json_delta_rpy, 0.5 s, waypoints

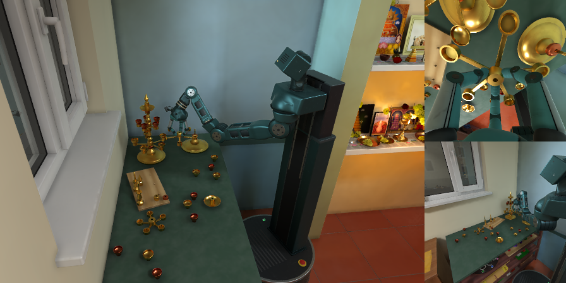R 437 -409 184, 0 1 -100, -100 7 0, 27, tips 0 -22 151, 19 11 151, -18 11 151. Base. Camera 980 967 1019, -41 -75 -51, -89 46 3

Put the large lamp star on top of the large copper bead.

{"arm": {"position": {"x": -136.8, "y": -98.1, "z": -4.6}, "rotation": {"roll": -0.2, "pitch": 0.2, "yaw": -12.7}, "grip": 0.08, "thumb": {"thumb_x": 0.0, "thumb_y": 13.2, "thumb_z": -6.0}, "index": {"index_x": -15.0, "index_y": -12.0, "index_z": -9.0}, "middle": {"middle_x": 17.9, "middle_y": -10.9, "middle_z": -10.8}}}
